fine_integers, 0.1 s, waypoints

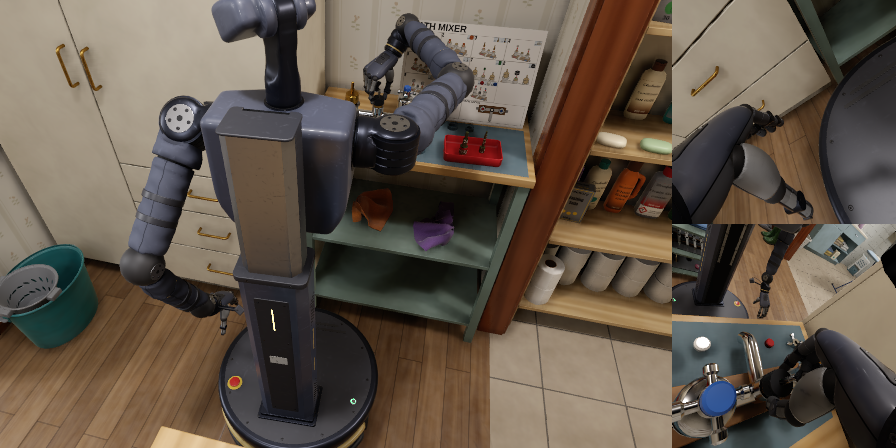R 564 -162 972, 0 1 -100, -70 71 1, 21, tips 15 20 124, 15 68 126, 7 44 74, -10 40 66, -21 39 59. L 68 242 409, 0 0 -100, -100 0 0, 96, tips 15 12 123, 21 -106 124, 4 -106 125, -13 -107 122, -28 -104 102. Base. Camera -770 -228 1673, 72 10 -68, 16 -99 1
56353,-16160,97176,-11934,29028,185,2095,1488,2007,12429,1498,6841,12599,653,4363,7398,-974,4039,6581,-2133,3899,5948,6829,24206,40862,22206,-22218,-2,9600,1504,1201,12308,2110,-10568,12423,401,-10621,12529,-1253,-10689,12155,-2814,-10438,10222,0,0,0

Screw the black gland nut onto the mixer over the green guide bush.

56441,-16260,97104,-9370,30036,-6,323,1590,3849,12114,1692,5226,12086,654,4363,7098,-974,4039,6281,-2133,3899,5748,6742,24187,40835,22214,-22217,2,9600,1502,1196,12309,2111,-10564,12424,401,-10617,12530,-1255,-10692,12153,-2815,-10436,10223,-1,10,2
